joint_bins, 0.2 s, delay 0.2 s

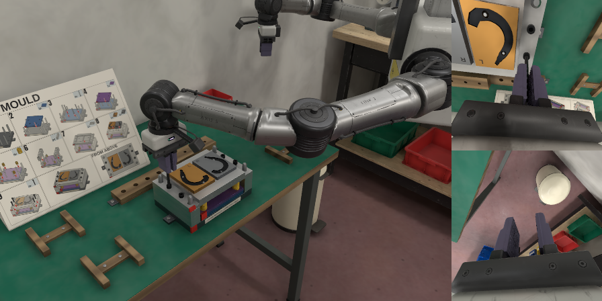R joints 85 44 -75 103 89 -102 43, 523 -213 186, 0 1 -100, 27 -96 -1, 28. L joints 84 46 -71 48 77 -99 147, 642 510 153, -2 1 -100, 55 83 0, 6. Torso joints 270. Base. Camera 312 1278 754, 19 -80 -56, -97 -24 1

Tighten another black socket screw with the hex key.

128 128 128 128 128 128 128 75 128 127 128 125 127 128 42 0 128 128 128 128
